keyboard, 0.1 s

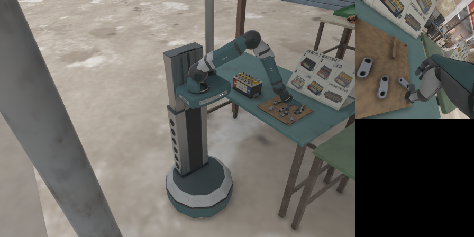R 647 1032 1292, 2 100 -6, 100 -2 -3, 18, tips 17 23 106, 17 69 108, 6 44 74. Base. Camera 1919, -5 61 79, 100 9 0

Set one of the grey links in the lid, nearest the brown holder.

> a1 f5 x1
